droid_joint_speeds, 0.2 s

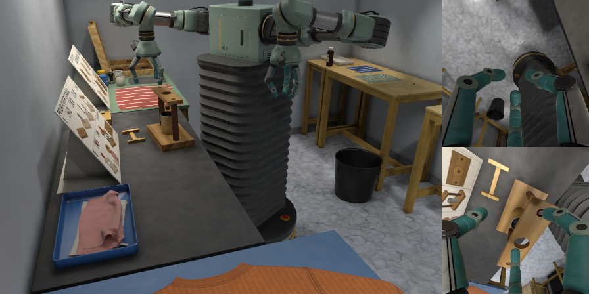R joints 98 36 -88 116 -119 114 72, 431 -138 240, 0 0 -100, -87 50 0, 92, tips 0 -55 147, 46 27 147, -47 27 146. L joints 118 82 -100 124 -123 128 -38, 337 414 270, 0 0 -100, 81 -58 0, 36, tips 0 26 147, 23 -14 147, -22 -13 147. Torso joints 367. Base. Camera 1297 1033 607, -67 -62 -42, -68 74 -1

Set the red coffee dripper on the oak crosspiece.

[-0.03, 0.52, -0.16, -0.28, -0.08, -0.09, -0.39, 0.44, 0.000, 0.013, 0.000, -0.021, -0.013, 0.000, 0.025, -0.014, 0.000, 0.00, 0.01, 0.00, -0.01, 0.00, 0.00, -0.02, 0.75, 0.000, 0.000, 0.000, 0.000, 0.000, 0.000, 0.000, 0.000, 0.000, 0.000, 0.000, 0.000, 0.00]
